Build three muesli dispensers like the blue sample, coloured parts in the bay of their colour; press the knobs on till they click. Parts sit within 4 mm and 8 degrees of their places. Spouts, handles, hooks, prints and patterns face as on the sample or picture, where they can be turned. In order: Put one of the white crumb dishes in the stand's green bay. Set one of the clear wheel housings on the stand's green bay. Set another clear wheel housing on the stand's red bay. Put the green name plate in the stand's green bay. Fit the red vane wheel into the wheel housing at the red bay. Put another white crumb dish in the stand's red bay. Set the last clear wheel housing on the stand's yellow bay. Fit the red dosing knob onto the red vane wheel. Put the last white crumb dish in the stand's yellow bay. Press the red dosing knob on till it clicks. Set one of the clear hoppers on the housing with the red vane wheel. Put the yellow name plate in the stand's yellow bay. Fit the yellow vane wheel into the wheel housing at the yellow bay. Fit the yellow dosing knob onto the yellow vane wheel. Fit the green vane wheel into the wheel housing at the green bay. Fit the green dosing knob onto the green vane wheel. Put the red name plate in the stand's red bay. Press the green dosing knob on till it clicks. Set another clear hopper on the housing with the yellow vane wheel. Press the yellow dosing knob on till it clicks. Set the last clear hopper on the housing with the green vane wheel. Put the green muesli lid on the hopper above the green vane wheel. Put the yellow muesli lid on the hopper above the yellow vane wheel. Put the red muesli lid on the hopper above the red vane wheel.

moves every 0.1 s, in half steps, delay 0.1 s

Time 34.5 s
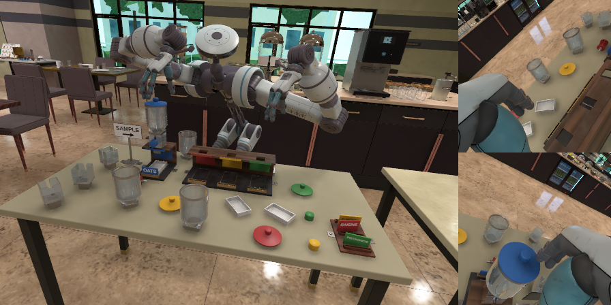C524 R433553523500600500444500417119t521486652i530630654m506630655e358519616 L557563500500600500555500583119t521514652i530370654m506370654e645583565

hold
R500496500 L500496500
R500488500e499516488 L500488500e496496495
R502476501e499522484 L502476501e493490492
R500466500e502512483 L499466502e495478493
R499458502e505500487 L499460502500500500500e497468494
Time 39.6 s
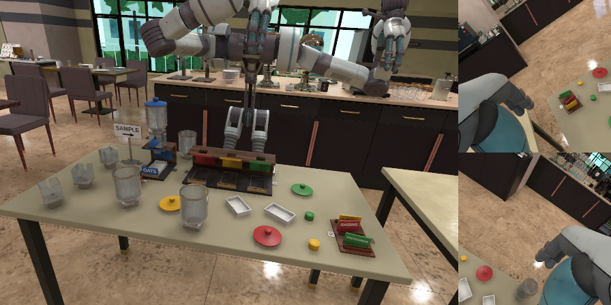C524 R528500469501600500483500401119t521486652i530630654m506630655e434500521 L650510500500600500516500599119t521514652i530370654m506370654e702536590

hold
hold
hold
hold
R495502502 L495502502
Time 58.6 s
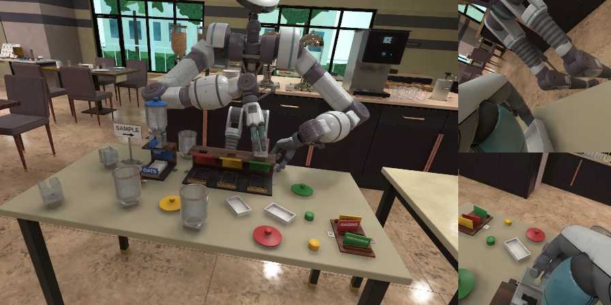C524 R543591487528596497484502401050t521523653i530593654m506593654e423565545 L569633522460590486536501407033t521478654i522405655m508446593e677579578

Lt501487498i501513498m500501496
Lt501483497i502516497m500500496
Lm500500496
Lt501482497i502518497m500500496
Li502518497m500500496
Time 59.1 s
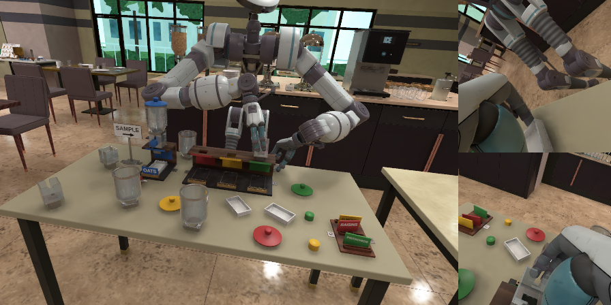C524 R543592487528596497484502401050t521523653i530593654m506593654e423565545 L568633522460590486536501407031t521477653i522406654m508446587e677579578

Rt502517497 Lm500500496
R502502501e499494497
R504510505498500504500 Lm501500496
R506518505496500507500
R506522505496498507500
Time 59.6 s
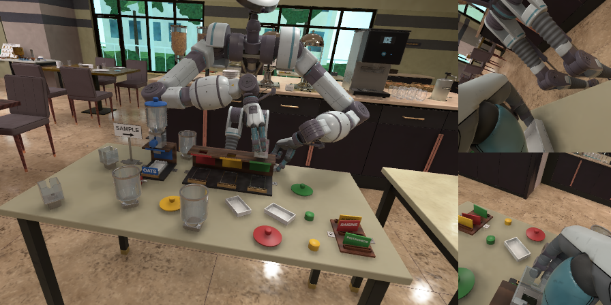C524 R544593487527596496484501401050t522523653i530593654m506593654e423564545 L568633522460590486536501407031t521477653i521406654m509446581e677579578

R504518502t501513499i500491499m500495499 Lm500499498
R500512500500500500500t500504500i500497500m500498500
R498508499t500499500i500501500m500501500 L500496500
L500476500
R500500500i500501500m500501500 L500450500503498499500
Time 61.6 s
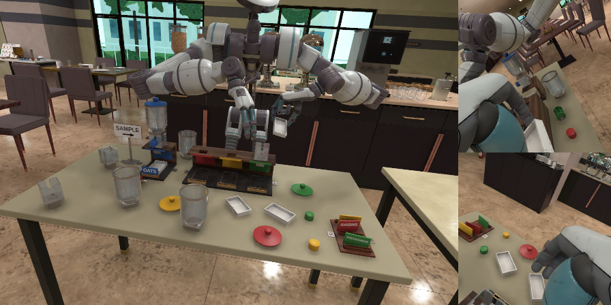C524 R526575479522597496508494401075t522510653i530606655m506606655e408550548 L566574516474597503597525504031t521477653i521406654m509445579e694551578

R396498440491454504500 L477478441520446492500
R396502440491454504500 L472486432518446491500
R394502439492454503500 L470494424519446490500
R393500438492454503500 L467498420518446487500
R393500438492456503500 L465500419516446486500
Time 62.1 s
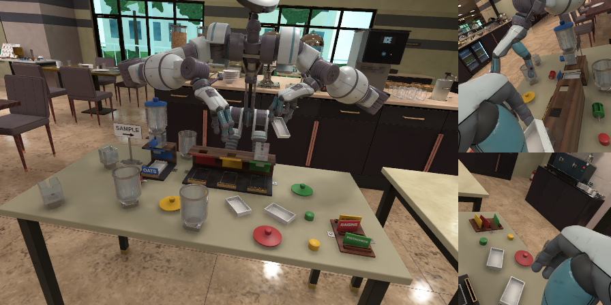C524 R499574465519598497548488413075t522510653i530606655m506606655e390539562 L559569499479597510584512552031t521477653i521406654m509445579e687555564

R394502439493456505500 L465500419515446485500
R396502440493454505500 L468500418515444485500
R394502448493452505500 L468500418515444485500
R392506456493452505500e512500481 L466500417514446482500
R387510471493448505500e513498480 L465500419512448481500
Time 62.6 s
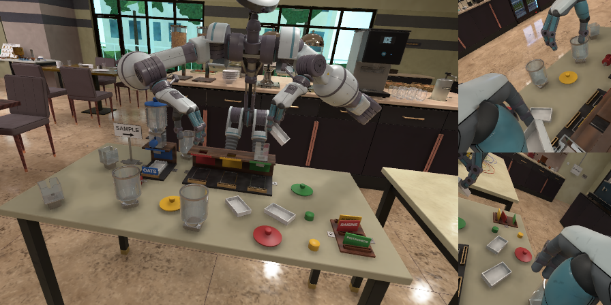C524 R472575450516599498579486441075t522510653i530606655m506606655e388536564 L551569479485597517550493586031t521477653i521406654m509445579e668562543

R384512485495446506500e515498479 L466500422512446481500
R385518508494446508500e510498485 L467504424513446480500
R391520527494446508500e504494493 L470510428511446479500
R395526547496448507500e495494504 L472520436512448477500e419470434
R400526559498450508500 L476528447510448476500e436448436
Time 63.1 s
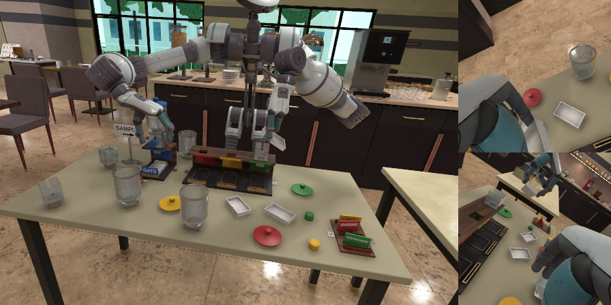C524 R443579451513599498598487485075t522510653i530606655m506606655e390536561 L543571459490597523503477597031t521477653i521406654m509445579e644562522

R407528567498452508500 L481534454508446475500e447438441
R410528570498452508500 L483544462508446475500e448444448
R410528573501452507500 L487552469507448477500e446450456
R410530573501452507500 L490564477508448475500e448456462
R410530573501454507500 L492572485508448475500e449452464
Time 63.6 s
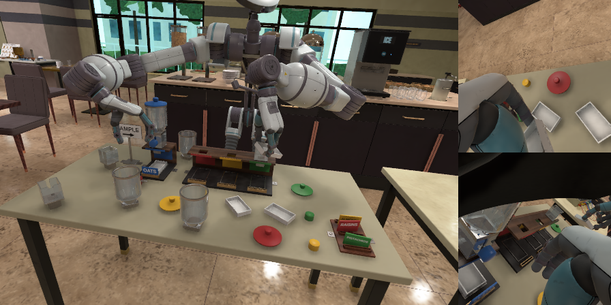C524 R419585468509600499596492527075t522510653i530606655m506606655e386535566 L539582449498595530453473584031t521477653i521406654m509445579e629548508

R408530574501454507500 L495578493507450474500e449444464
R409528572501454507500 L497580496507450474500e446440465
R410530573501452507500 L498582499507450474500e435448469
R410532573501452507500e477476531 L501584503505448473500e426462473
R411532571501454507500e477468531 L501582507503450472500e421472479
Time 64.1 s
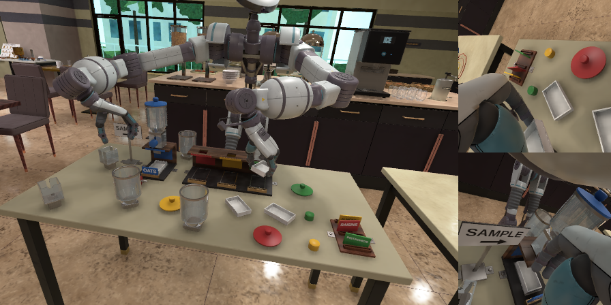C524 R395593487506600500577496564075t522510653i530606655m506606655e381533574 L538603448504593537416483551031t521477653i521406654m509445579e614535499

R419534566503458508500e479466527 L503586524503452472500e422484485
R429538558503464506500e484480523 L506580541502456474500e435492491
R453542539502476505500e493496514 L510560564501470480500e471482492
R475546523501486503500 L512534576500484491500e502462492
R493530510501494503500 L512514576e520454492
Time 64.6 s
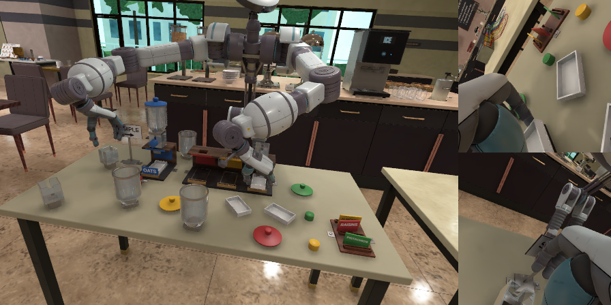C524 R378603500502600501555497584075t522510653i530606655m506606655e377527581 L540622459509591541402502518031t521477653i521406654m509445579e598531496

R498512504 L512506565e521462495
L507502539e511480497
hold
L497498501
L497498501503500499500
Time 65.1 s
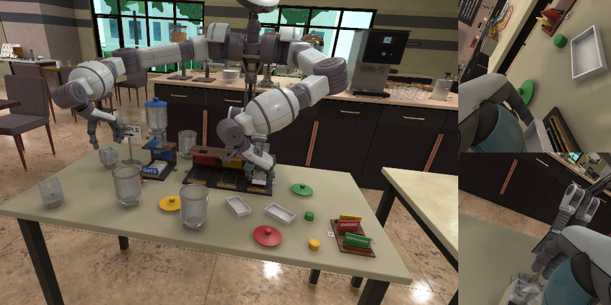C524 R378605501502600502554497584075t522510653i530606655m505605655e377529580 L542623470509591541401502516031t521477653i521406654m509445579e602523495

Rm501502500
hold
R501502503 L500502500
R501516503 L501506507498502499500e494494499
R499532502497498501500 L499512515497502496500e486490497
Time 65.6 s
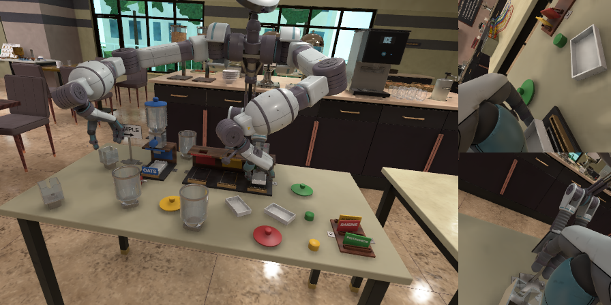C524 R378605501502600502554497584075t522510653i530606655m506605655e377529580 L542624470509591541401503516031t521477653i521406654m509445579e601523495

R499544502 L497514519497502494500e481490497
R499546502t500503501i500499500m500499500 L498518517497502494500e479494496
R501542503t500507500i500495500m500495500 L499516511497502494500e483498498
R501534503t500510500i500492500m500491500 L499516506e487504500
R502518501t500511500i500490500m500490500 L499512506e488500498
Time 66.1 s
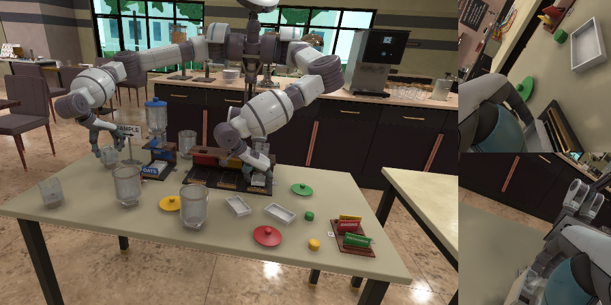C524 R377616501502600502553497585067t522515653i530603655m506602655e379532579 L542628473514591538402508518031t521477653i521406654m509445579e597521494

Rt500510500i500489500m500489500 L497506505e488488498
Rt500502500i500495500m500495500 L499508502505500507500e496484498
Rt500498500i500499500m500500499 L502510496511500513500e511490501
Rt500506499i500497499m500499499 L505510496508500511500e513500500
Rt501514498i500493499m500497499 L504504497
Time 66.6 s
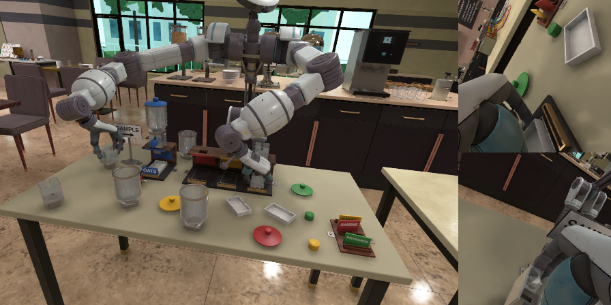C524 R378617501502600501553498585054t522520653i530594655m506593654e379533579 L542630474510590543402502518031t521477653i521406654m509445579e596520494

Rt501518497i500490498m500494499
Lt503482497m500499500
Rt501517497i500488498m500492498
hold
R500494500 Lt502486498i502513498
R500476500t501518497 Lt501495500i501505500
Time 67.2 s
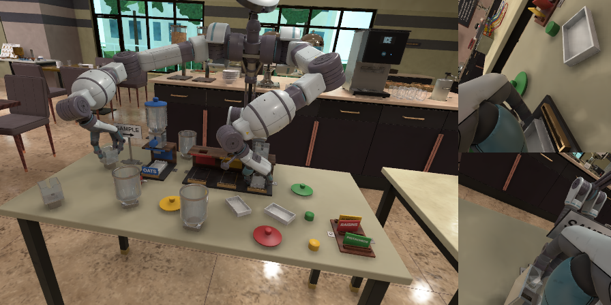C524 R378617501501600501553498585050t522522653i530593654m506593654e379533579 L542631474509590543402501518031t521477653i521406654m509444579e597520494

R502456496 L500502500503498499500t500501500i500499500
R519442481498498499500
R537440463500496500500 L500500500t500501500i500499500
R553444444500494500500 L500500500
R566450433500492500500e528474433 Lt500503500i500498500
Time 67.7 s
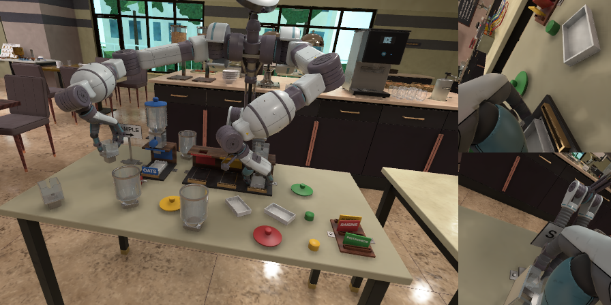C524 R381606497501600500552499585050t522522653i530592654m506592654e378530578 L542630474509590544402501517034t521479653i521404655m509444579e597520494

R573456425500492500500e536464422 Lt500508500i500493500m500501504
R573458423502492501500e544458419 Lt501512500i500490500m500502508
R573460423500492500500e548470419 Li500493500m500502509
R575460424500492500500e554468422 L501496498t500504500m499500508
R575462424500492500500e558468422 L498478490m499499506
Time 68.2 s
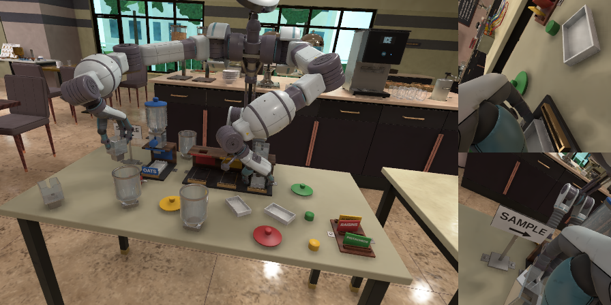C524 R399595478501600501546498589050t522522653i530592654m506592654e388522559 L542631474509589544402501517049t521490653i521395655m509446586e597520494

R575460424500492500500e565472423 L500458478t500499500
R577462429500490500500e567478431 L517456459495502502500m500500502
R583462435497490501500e565468435 L537460442492502503500
R593462451499490502500e557466446 L556468430489502503500
R602466472499490502500e542474463 L569476423487504503500t500502500i500498500
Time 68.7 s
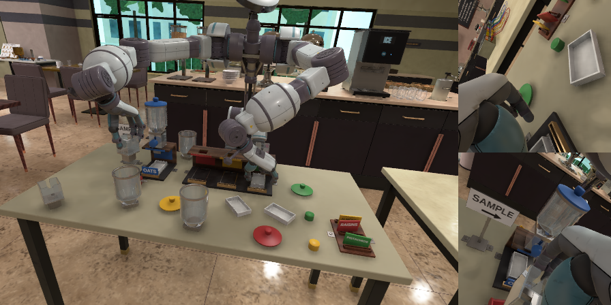C524 R419585460501600501538498592050t522522653i530592654m506592654e405515540 L545622465508591541402501518049t521490653i521395655m508446592e600514494

R605474502500488500500e517468484 L575480420485504503500t500505500i500494500
R602478530498488499500e495466502 L575480420485504503500t500506500i500494500
R592488557501490498500e477480518 L577484420485504503500
R587494572501492498500e469492525 L575482420485504503500
R579500582501492498500e465498529 L575484420483504502500i500499500
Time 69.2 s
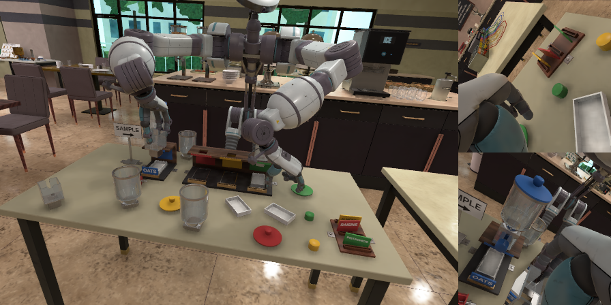C524 R445578462500600501529499596050t522522653i530592654m506592654e409507536 L564617444507595530402500521058t521495653i521389655m508446592e611508495

R579500583502492496500e472500524 L578486419483504502500t500501500
R579498583502492496500e476502521 L578486419482504504500
R577498582502492496500e483502516 L579484417482504504500
R575502586503492499500e487506511 L578486419483504502500
R575502581503492499500e495504506 L576484418483504502500
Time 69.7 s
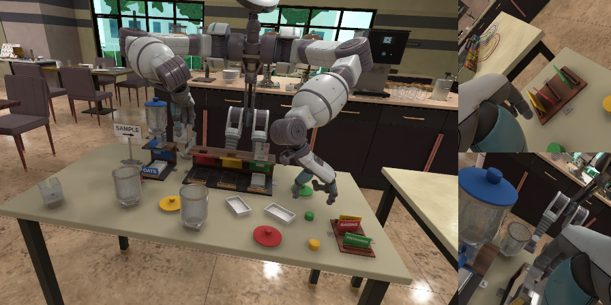C524 R466578482500600501522499598050t522522653i530592654m506592654e402507542 L583613423504598517403500525059t521496653i521388655m508446592e621505497

R571510577504492497500e496508503 L575490420485504503500
R560514567502494496500e500510500 L575492420483504502500
R540526545e504516497 L572496427484504501500
R521534524501498498500e504518497 L561500435486504502500
R508530511 L541522456490502502500
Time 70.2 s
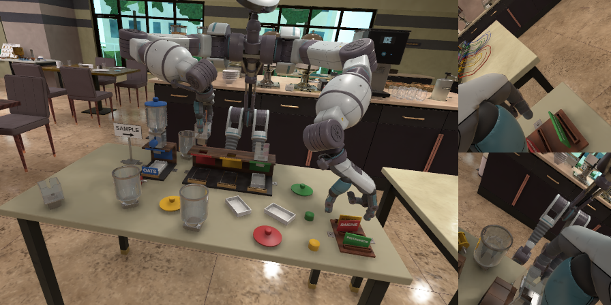C524 R482581500500600501516499599050t522522653i530592654m506592654e401508543 L603610402503600505404501528059t521496653i521388655m508446592e625506499

L519536476
L505530491
hold
hold
hold
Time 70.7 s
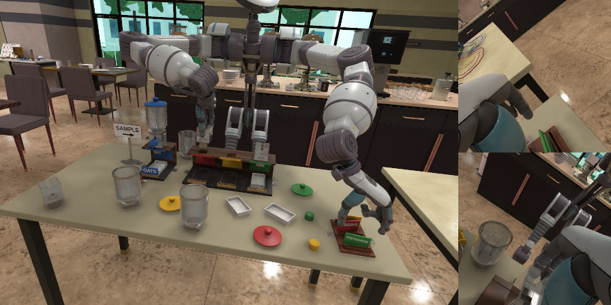C524 R483585501500600501515498599050t522522653i530592654m506592654e402510542 L609615395502600501404502529059t521496653i521388655m508446592e624512498

hold
R500500500
hold
L500502500
hold
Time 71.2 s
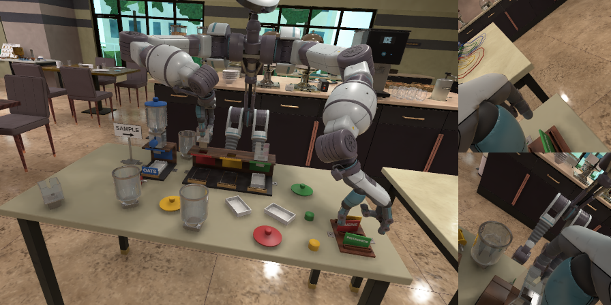C524 R483585501500600501515498599050t522522653i530592654m506592654e402510542 L609615395502600500404502528059t521496653i521388655m508446592e624512498

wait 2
R495506497496498495500 L500514500498502499500
R489512494489498490500 L500528500
R486516493484498487500 L500540500e488520501
R486514493483498489500 L499538497t500499500i500501500e485518499
R489516499488498492500 L500534500t500495500i500505500
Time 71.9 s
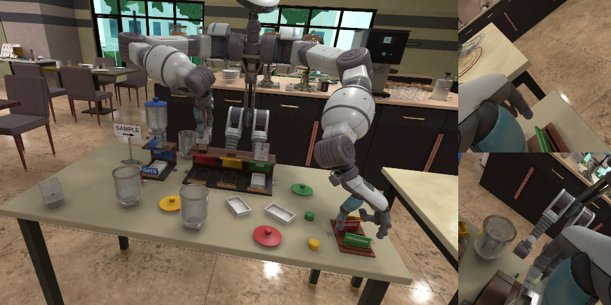C524 R482587500506600495514504599050t522522653i530592654m506592654e398511546 L609621395502600500404502529059t521496653i521388655m508446592e623515498

R495518504494498495500 L501530503499500502500t500492500i500508500
R498510504 L501514498t500490500i500510500
R499502502 Lt500489500i500510500
R505504494510500507500 Lt500497500i500503500
R510510485519500515500 Lt501492500i501509500m500500497
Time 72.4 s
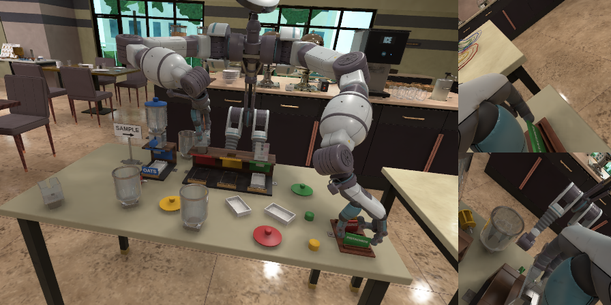C524 R481590500510599489513509599050t522522653i530592654m506592654e395513549 L609626395501600499404502529044t521486653i521398655m508446592e621518498

R512510486516500513500 Lt501485499i502516499m500501496
Lt501483498i502517498m500500496
Lt501481498i502518498m500500496
Lt501481498m500500496
Lm500500496
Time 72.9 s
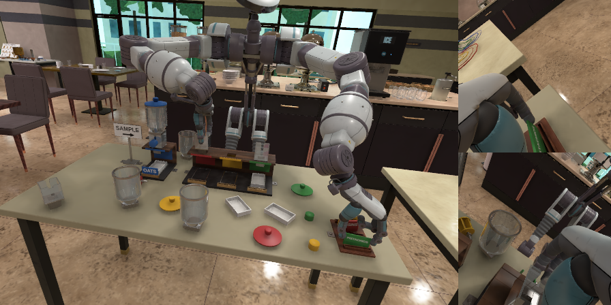C524 R482592498503600499513501599050t522522653i530592654m506592654e401514543 L609626395501600499404502529042t522485653i522401655m508446588e622518498

Lm500500496
hold
Lm500500496
hold
L502498501
